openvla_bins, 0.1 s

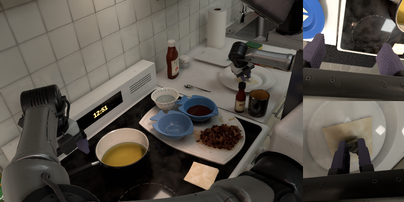R 465 -125 1353, 43 55 72, 84 -53 -10, 18. L -211 146 674, 10 81 58, 61 -51 60, 94. Base. Camera 1677, -10 -81 -58

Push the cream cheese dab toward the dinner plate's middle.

128 128 128 128 131 126 49 128 128 128 128 128 128 255 128 128 128
